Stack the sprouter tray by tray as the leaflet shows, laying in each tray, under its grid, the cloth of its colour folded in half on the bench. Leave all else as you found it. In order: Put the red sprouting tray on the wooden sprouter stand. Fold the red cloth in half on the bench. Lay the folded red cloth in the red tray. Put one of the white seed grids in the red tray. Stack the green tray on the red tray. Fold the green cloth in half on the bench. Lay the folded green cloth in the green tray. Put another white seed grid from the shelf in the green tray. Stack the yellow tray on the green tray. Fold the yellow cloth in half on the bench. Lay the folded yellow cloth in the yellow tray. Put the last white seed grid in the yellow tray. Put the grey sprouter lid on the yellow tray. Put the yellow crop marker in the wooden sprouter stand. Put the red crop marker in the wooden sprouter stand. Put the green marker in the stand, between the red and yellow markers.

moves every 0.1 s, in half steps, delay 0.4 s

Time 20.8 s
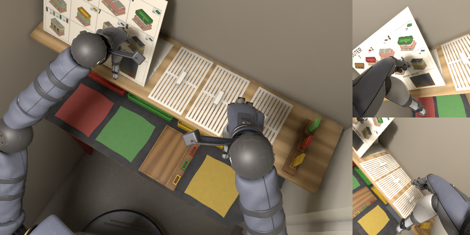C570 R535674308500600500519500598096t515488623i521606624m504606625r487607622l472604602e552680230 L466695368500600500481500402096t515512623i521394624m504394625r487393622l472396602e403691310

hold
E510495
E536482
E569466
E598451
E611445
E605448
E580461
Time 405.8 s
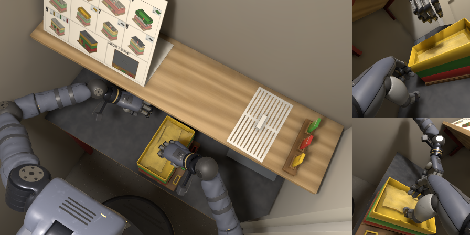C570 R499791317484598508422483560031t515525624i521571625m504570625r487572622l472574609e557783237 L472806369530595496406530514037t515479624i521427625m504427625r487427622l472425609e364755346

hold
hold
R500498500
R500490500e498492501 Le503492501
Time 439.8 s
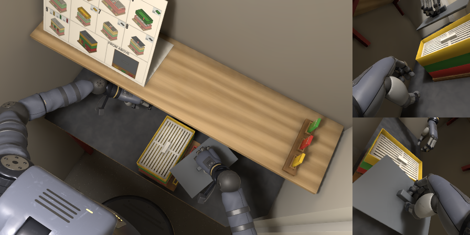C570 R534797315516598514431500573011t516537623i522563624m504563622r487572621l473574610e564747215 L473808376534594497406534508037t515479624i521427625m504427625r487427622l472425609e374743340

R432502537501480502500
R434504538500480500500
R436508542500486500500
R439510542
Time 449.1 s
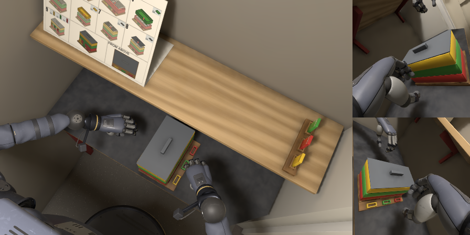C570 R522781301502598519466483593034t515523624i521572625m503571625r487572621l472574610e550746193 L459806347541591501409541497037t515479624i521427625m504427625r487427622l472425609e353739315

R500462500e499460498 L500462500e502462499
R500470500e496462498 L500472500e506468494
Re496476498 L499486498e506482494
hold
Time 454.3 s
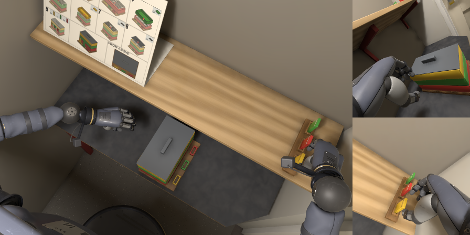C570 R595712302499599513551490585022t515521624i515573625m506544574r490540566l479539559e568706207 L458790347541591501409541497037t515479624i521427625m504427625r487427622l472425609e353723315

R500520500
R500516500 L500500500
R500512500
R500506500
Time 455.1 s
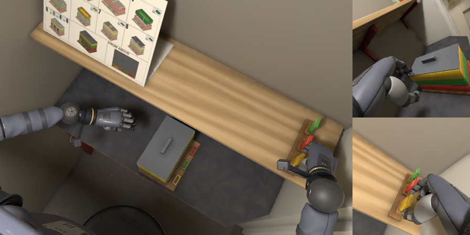C570 R595720303499599513550490586025t515519624i515574625m506544574r490540566l479539560e567709205 L458790347541591501409541497037t515479624i521427625m504427625r487427622l472425609e353723315

R500500500
Rt500505500i500495500
Rt500504500i500496500
Rt500505499i501494499r500500499
Rt500502500i500498500
Rt501506498i501493498m500500499
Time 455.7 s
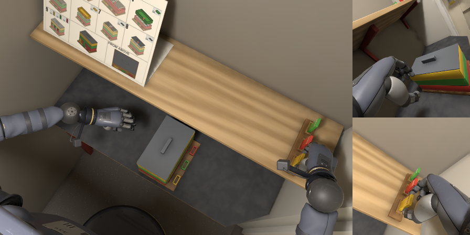C570 R595720303499599513550490586019t515523624i515570625m506544574r490540566l479539560e567709205 L458790347541591501409541497037t515479624i521427625m504427625r487427622l472425609e353723315

Rt501515496i502485496m500500497r500500497l500500497
Rt502519495i503480494
Ri502482494m500500497r500500497l501500497
Ri502483495m500500497r500500497l501501498
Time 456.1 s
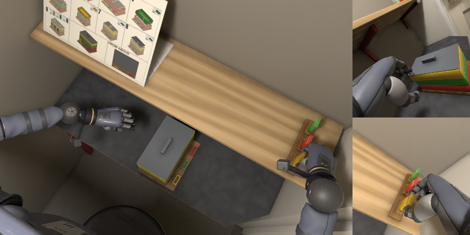C570 R595720303499599513550490586016t515525624i515568625m506544574r490540566l479539560e567709205 L458790347541591501409541497037t515479624i521427625m504427625r487427622l472425609e353723315

Rt501516496i502485496m500500497l501501498
Rt501514497i502487497m500500497r500500497l500500498
Rt501512497i502489497m500500497r500500497l500500498
Rt501509498i502490498m500500497l500500498
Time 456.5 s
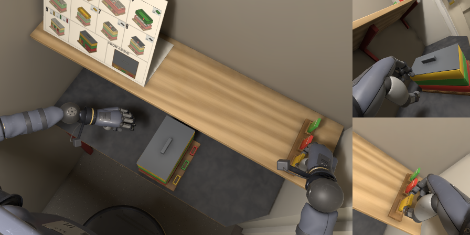C570 R595720303499599513550490586013t515527624i515566625m506544571r490540563l479539556e567709205 L458790347541591501409541497037t515479624i521427625m504427625r487427622l472425609e353723315

Rt500507498i501492498m500500497r500501497l500501498
Rt500506499i500494499m500500497r500501498l500501498
R500498500t500505499i500495499m500501498r500502499
R500492500m500501500l500501500
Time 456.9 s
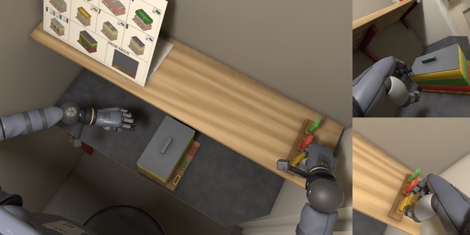C570 R595720303499599513550490586014t515527624i515567625m507544567r490540559l479540554e567709205 L458790347541591501409541497037t515479624i521427625m504427625r487427622l472425609e353723315

R500486500t501504499i501495499m500500501l500500501
R499478498i501496499m500500502r499501501
R499476498499500498500m500500502r500500502l501499502
R500474500t500505499i500495499m500500502
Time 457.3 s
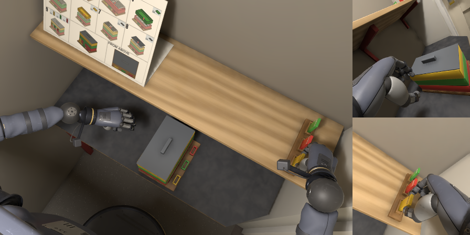C570 R595720303499599513550490586015t515526624i515567625m507544564r490541557l478541552e567709205 L458790347541591501409541497037t515479624i521427625m504427625r487427622l472425609e353723315

R498478501t500508498i501493498m500500501l501500500
R498482501t500510498i501491498m500500499r500501498l500501499
R500490500m500501498l500501498
Rt501511498i501489498m500501497
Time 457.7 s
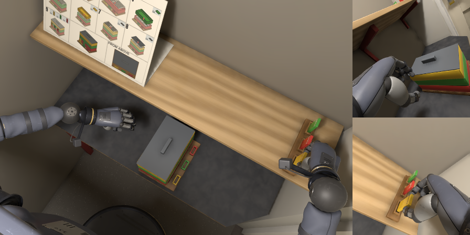C570 R595716303500599512550490586015t515526624i515567625m507544565r490542558l478541553e568708206 L458790347541591501409541497037t515479624i521427625m504427625r487427622l472425609e353723315

Ri501489497r499501498
Rt501509498l500500499
Rt501507498i501492498
R489498497t501505499i501496499m500500501r500500501
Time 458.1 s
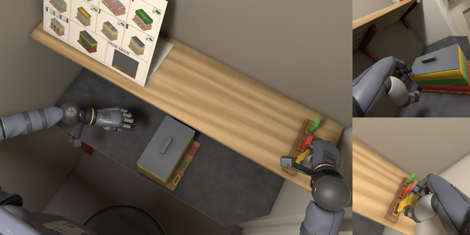C570 R595712303500599512550490586014t515527624i515567625m507545565r490542558l478541552e568706208 L458790347541591501409541497037t515479624i521427625m504427625r487427622l472425609e353723315

R471494494502498499500m500499502r500499502l501500501
R450490490503498498500t500507499i501495499l501499502
R430488483504500495500t500508498i501492498
R416492479502498496500t500509498m500500499r500500499l500500499
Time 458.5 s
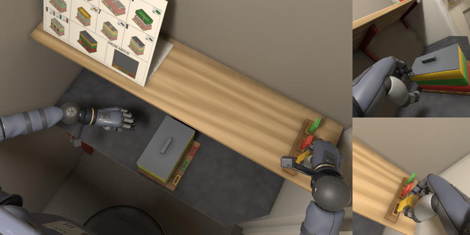C570 R595712303500599512550490586015t515526624i515566625m507545563r490543556l478541551e568706208 L458790347541591501409541497037t515479624i521427625m504427625r487427622l472425609e353723315

R413500477503496498500i501491498r500501498
R416508475502494499500m500501498
R418514474501494497500l500501499
R419520475501494497500
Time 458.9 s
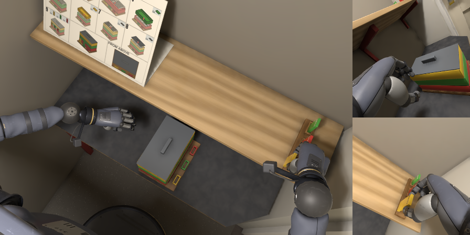C570 R583710300502599515549486586014t515526624i515567625m507544565r490542558l479541553e568707204 L458790347541591501409541497037t515479624i521427625m504427625r487427622l472425609e353723315

R420530482502494499500
R430544487500494500500
R444562495497496502500
R459576501496498505500
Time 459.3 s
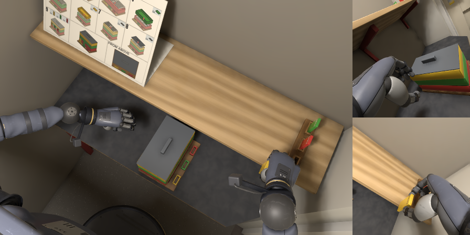C570 R565712295504599516546484588015t515526624i515567625m507545563r490543556l478542551e566709197 L458790347541591501409541497037t515479624i521427625m504427625r487427622l472425609e353723315

R471582503
R478586501497500502500t501508498i501492498
R479586500497500502500
R479586500497500502500l501500501
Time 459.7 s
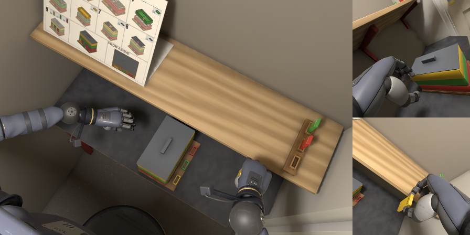C570 R551723292503599516543485589015t515526624i515567625m507545563r490543556l478542551e563713194 L458790347541591501409541497037t515479624i521427625m504427625r487427622l472425609e353723315

R480586502497500502500
R480586505t500509498i501491498
R480586505499502503500
R480586502499504503500l500500499
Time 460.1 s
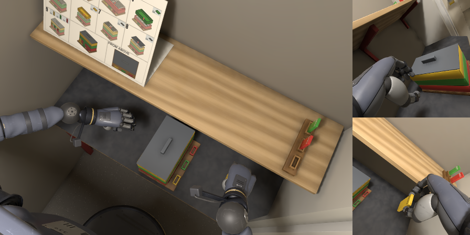C570 R546741293501599514543487589015t515526624i515567625m507545563r490543556l478542551e556721190 L458790347541591501409541497037t515479624i521427625m504427625r487427622l472425609e353723315

R482586501501504502500r500500499
R483586503502504499500
R483586503500504500500
R483584503500504500500
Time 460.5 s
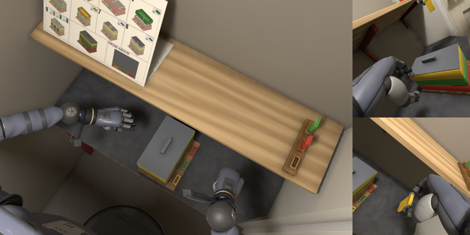C570 R542760294499599512544490589015t515526624i515567625m507545563r490543557l478542551e549728188 L458790347541591501409541497037t515479624i521427625m504427625r487427622l472425609e353723315

R481586504501504502500
R481586504501504502500
R479586503500504500500
R477584504502504499500
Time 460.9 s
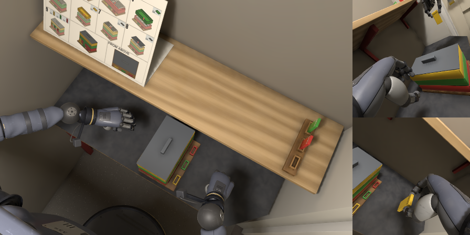C570 R538779294499599512547490588015t515526624i515567625m507545563r490543556l478542551e540735187 L458790347541591502409541497037t515479624i521427625m504427625r487427622l472425609e353723315

R475582505
R473582506
R472582507e458522524
R473572509e463518524
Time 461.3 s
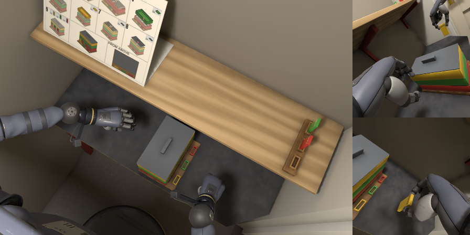C570 R534798295499599512549490587015t515526624i515567625m507545563r490543556l478542551e531741187 L458790347541591502409541497037t515479624i521427625m504427625r487427622l472425609e353723315

R479554508500502500500
R486534504
R496516500
hold
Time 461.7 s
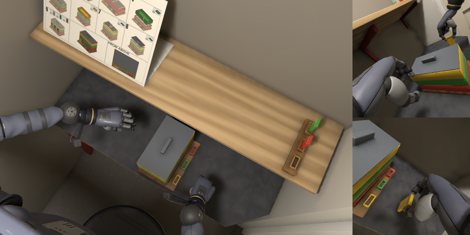C570 R528815296499599513550489586015t515526624i515567625m507545563r490543556l478542551e521747191 L458790347541591502409541497037t515479624i521427625m504427625r487427622l472425609e353723315

R502498499
R500498500
hold
R498500501
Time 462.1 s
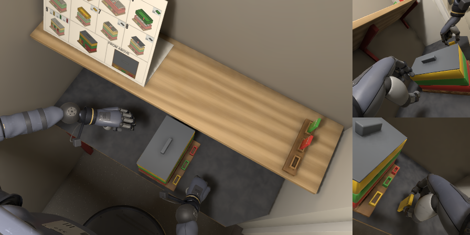C570 R525822297499599513550490586015t515526624i515567625m507545563r490543556l478542551e515749194 L458790347541591501409541497037t515479624i521427625m504427625r487427622l472425609e353723315

R491500505
R484500509
R474500515
R465502520
R460504523
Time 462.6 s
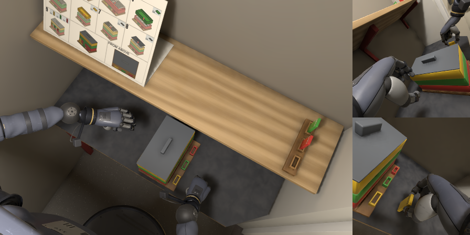C570 R525822297499599513550489586015t515526624i515567625m507545563r490543556l478542551e515749194 L458790347541591501409541497037t515479624i521427625m504427625r487427622l472425609e353723315

R461504520
R463508519
R465512520
R471512517
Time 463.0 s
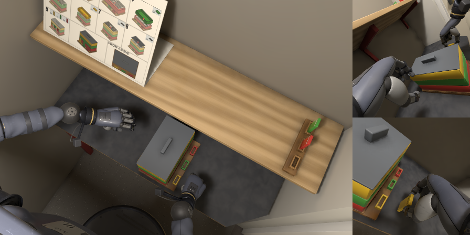C570 R520822300499599513550489586015t515526624i515567625m507545563r490543556l478542551e511751197 L458790347541591501409541497037t515479624i521427625m504427625r487427622l472425609e353723315

R479510512
R490506506
hold
hold
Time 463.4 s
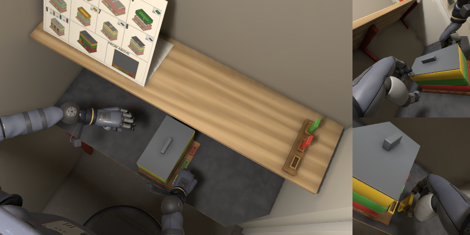C570 R512824305499599513550490586015t515526624i515567625m507545563r490543556l478542551e505752201 L458790347541591501409541497037t515479624i521427625m504427625r487427622l472425609e353723315

hold
hold
R501502497
R501506497
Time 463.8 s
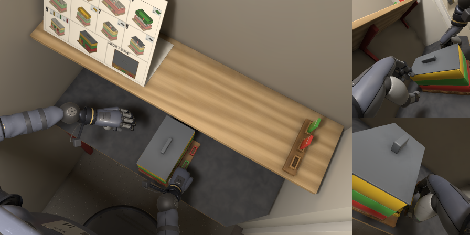C570 R509825307499599513550489586015t515526624i515567625m507545563r490543556l478542551e502753203 L458790347541591501409541497037t515479624i521427625m504427625r487427622l472425609e353723315

R501508497
R499508498
R500508500
R500508500
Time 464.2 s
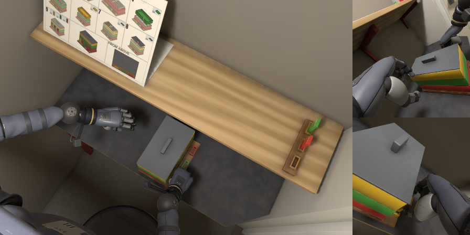C570 R509825306499599513550489586015t515526624i515567625m507545563r490543556l478542551e502753203 L458790347541591501409541497037t515479624i521427625m504427625r487427622l472425609e353723315

R500508500
R500510500
R500508500
R500508500
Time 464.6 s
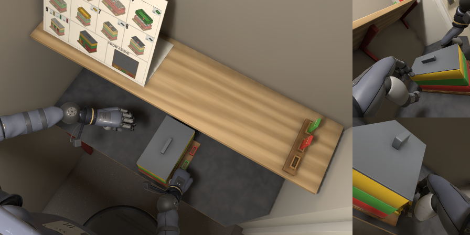C570 R509827306499599513550489586015t515526624i515567625m507545563r490543556l478542551e502753203 L458790347541591501409541497037t515479624i521427625m504427625r487427622l472425609e353723315

R500508500
R500508500e507500505
R500506500e506500503
R502506499
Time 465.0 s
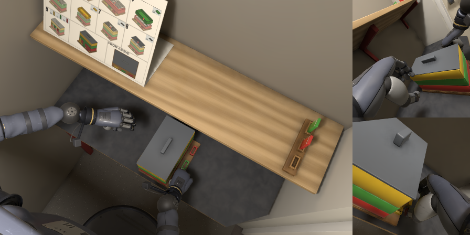C570 R509829306499599513550489586015t515526624i515567625m507545563r490543556l478542551e501753204 L458790347541591501409541497037t515479624i521427625m504427625r487427622l472425609e353723315

hold
R500500500
hold
hold
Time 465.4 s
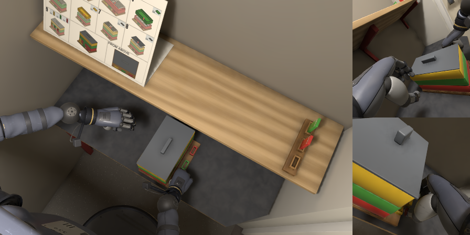C570 R509830306499599513550489586015t515526624i515567625m507545563r490543556l478542551e502753205 L458790347541591502409541497037t515479624i521427625m504427625r487427622l472425609e353723315

hold
hold
hold
Rt501508498i501492498
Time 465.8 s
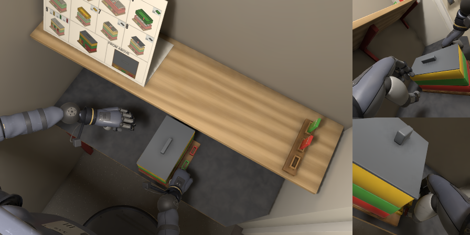C570 R510830306499599513550489586015t515526624i515567625m507545563r490543556l478542551e502753205 L458790347541591501409541497037t515479624i521427625m504427625r487427622l472425609e353723315

R501502497t501503499i501496499
Rt500499500i500501500
Rt500498500i500502500
R500500500t500497500i500503500
Rt500496500i500504500
Rt500494500i500507500m500499504r500499502l500499501
Rm500498507r500498506l501498505
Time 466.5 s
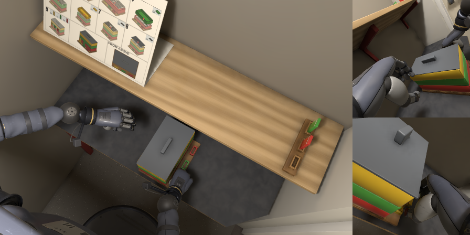C570 R510830306499599513550489586016t515526624i515568625m507545563r490543556l478542551e502753205 L458790347541591501409541497037t515479624i521427625m504427625r487427622l472425609e353723315

Rt500496500m500498507r500499505l500498504
Rm500500506r500499503l501499506
Rm500500505r500498504
Rl501499504
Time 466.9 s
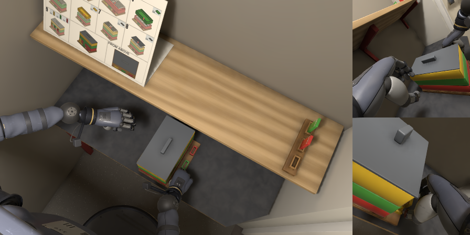C570 R510830306499599513550490586022t515522624i515572625m507545563r490543556l478542551e502753205 L458790347541591501409541497037t515479624i521427625m504427625r487427622l472425609e353723315

Rl500500502
Rr500500502
Rl500500501
Rr500501501
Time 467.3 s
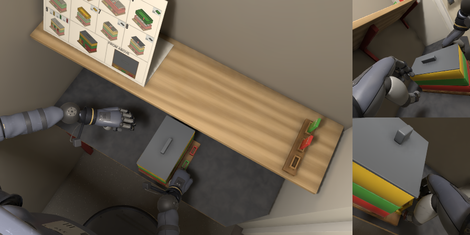C570 R509830306499599513550489586027t515518624i515576625m507543572r490541562l479540557e502753205 L458790347541591501409541497037t515479624i521427625m504427625r487427622l472425609e353723315

R502486499r500501501
R503468498
R510444494
R522426490
R534418487500502500500
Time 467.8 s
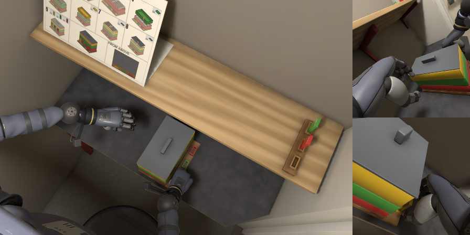C570 R510830306499599513550489586027t515518624i515576625m507543574r490540565l478539560e502753205 L458790347541591501409541497037t515479624i521427625m504427625r487427622l472425609e353723315

R545422481501504502500
R551426480499504503500e552482470
R552426479e557480474
R550424483500502500500e553480476
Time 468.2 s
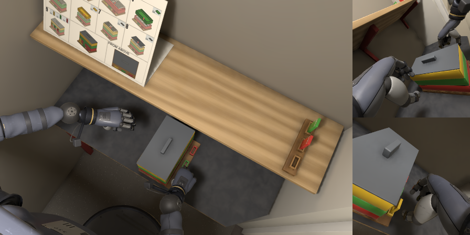C570 R513817305499599513550489586027t515518624i515576625m507543574r490540566l478539560e506752200 L458790347541591501409541497037t515479624i521427625m504427625r487427622l472425609e353723315

R546422483
R542420485500498500500
R539418487499494498500
R535416489499492498500
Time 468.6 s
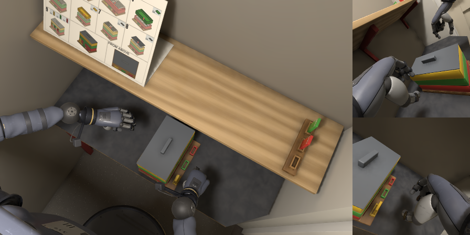C570 R524801300499599513553490584027t515518624i515576625m507543574r490540566l478539560e516749194 L458790347541591501409541497037t515479624i521427625m504427625r487427622l472425609e353723315

R535416489499492498500
R535414489499494498500
R532414488497494499500
R532414491499494498500e558462504
